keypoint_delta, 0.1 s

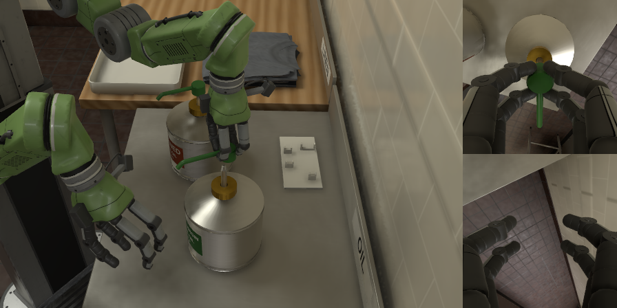R -153 658 470, 37 91 -20, 85 -41 -32, 54, tips 18 -35 146, 18 35 146, -18 35 146, -18 -35 146. L -6 645 705, 0 100 0, 32 0 -95, 6, tips 20 11 145, 18 -12 145, -18 -11 145, -18 12 145. Base. Camera 938, 0 68 73, 100 0 0

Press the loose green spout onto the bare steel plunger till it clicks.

R500500500505498499497502502t500500500i500500500m500500500r500500500 L493504498495500505501500494t499486493i500521489m500522489r500476488 B500500500
